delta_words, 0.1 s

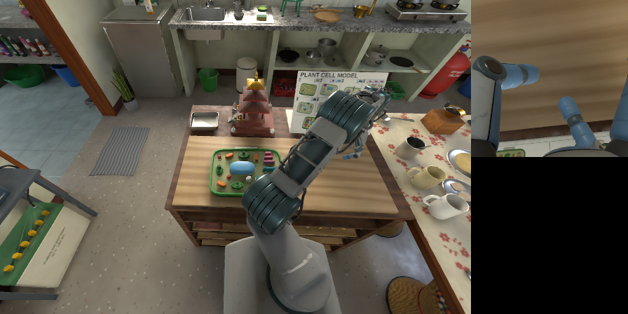R 458 655 521, 2 100 1, -54 0 84, 40, tips 0 -29 157, 124 0 138, 0 30 158, -124 0 139. Base. Camera 743, 0 80 60, 100 0 0

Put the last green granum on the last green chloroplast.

R right 58 away 22 tipaway 0 open 1t500500500i500500500m500499500r501500500 B500500500
